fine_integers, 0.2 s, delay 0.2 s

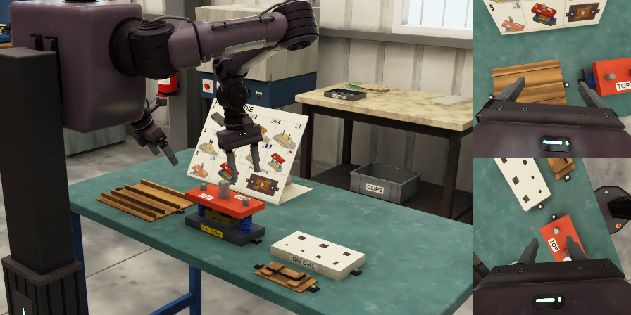R 401 -195 199, 6 -17 -98, -90 41 -13, 57. L 412 134 170, 49 -13 -86, -26 -96 0, 110. Base. Camera -762 -1142 724, 73 61 -31, 64 -76 0
40071,-19485,19901,16584,-26119,2755,5655,41188,13432,16954,29419,-3935,8002,10994,0,0,0

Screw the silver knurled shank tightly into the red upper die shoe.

40068,-26508,19766,23765,-18665,5326,5655,41215,13401,16962,29434,-3936,8004,10994,-4,1,-2
